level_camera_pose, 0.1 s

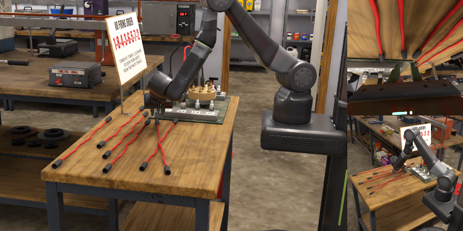R -59 518 1691, -7 70 71, -100 0 -10, 28. Base. Camera 576, 0 30 95, 100 -2 0
R485629673493570571400500490028 B500500500

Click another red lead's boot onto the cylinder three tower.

R486632674
